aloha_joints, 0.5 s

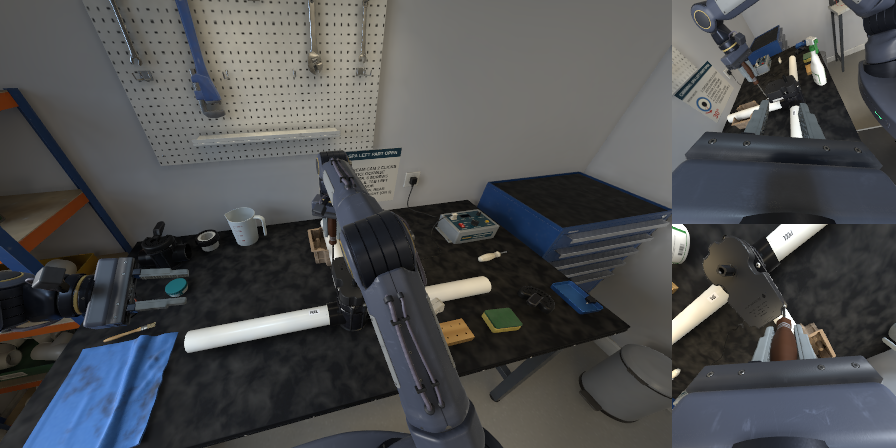R joints -33 53 -48 49 16 89 28, 601 -135 286, 1 0 -100, 48 88 1, 27. L joints 56 10 35 100 46 87 36, 404 210 374, 14 -94 -30, -88 3 -48, 42. Torso joints 577. Base. Camera 56 -18 745, 78 -18 -60, -23 -97 0
[0.976, 0.169, 0.614, 1.745, 0.803, 1.511, 0.632, 0.38, -0.578, 0.921, -0.835, 0.847, 0.284, 1.557, 0.486, 0.25, 0.577, 0.000, 0.000, 0.000]

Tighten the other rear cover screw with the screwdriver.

[0.975, 0.169, 0.614, 1.742, 0.803, 1.511, 0.635, 0.38, -0.640, 0.996, -1.062, 0.867, 0.473, 1.577, 1.621, 0.00, 0.576, 0.000, 0.000, 0.000]
